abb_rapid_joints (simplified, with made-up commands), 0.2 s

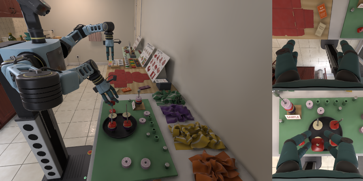R joints 99 56 -104 139 -122 80 -2, 426 -151 1037, 50 0 -87, -1 -100 0, 31, tips 19 -24 131, 19 24 131, -19 26 131, -19 -26 131. L joints 142 69 -123 114 112 -98 131, 402 305 1170, 0 0 -100, 0 -100 0, 112, tips 19 66 131, 19 -66 131, -19 -66 131, -19 66 131. Torso joints 763. Base. Camera 455 -787 1444, 13 87 -48, 99 -14 2
T_ROB_R: MoveAbsJ [98.6,55.6,-103.5,138.7,-121.9,79.7,-1.9], v10, fine, tool0;
T_ROB_R: g_MoveTo 31.4;
T_ROB_R: Set_thumb [18.6,-23.6,131.3];
T_ROB_R: Set_index [18.6,23.9,130.9];
T_ROB_R: Set_middle [-18.6,25.7,131.3];
T_ROB_R: Set_ring [-18.6,-25.6,131.2];
T_ROB_L: MoveAbsJ [142.4,68.6,-123.4,113.7,112.5,-97.9,131.4], v10, fine, tool0;
T_ROB_L: g_MoveTo 111.7;
T_ROB_L: Set_thumb [18.6,66.1,131.0];
T_ROB_L: Set_index [18.6,-66.1,131.0];
T_ROB_L: Set_middle [-18.6,-66.1,131.0];
T_ROB_L: Set_ring [-18.6,66.1,131.0];
Set_torso [762.6];
Set_base [0.0,0.0,0.0];

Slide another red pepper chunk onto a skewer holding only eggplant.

T_ROB_R: MoveAbsJ [97.3,55.4,-104.6,138.6,-124.3,79.0,-1.2], v40, fine, tool0;
T_ROB_R: g_MoveTo 31.8;
T_ROB_R: Set_thumb [18.6,-23.8,131.4];
T_ROB_R: Set_index [18.6,24.4,131.0];
T_ROB_R: Set_middle [-18.6,14.3,128.3];
T_ROB_R: Set_ring [-18.6,-14.1,128.2];
Set_base [-0.1,-0.2,0.0];
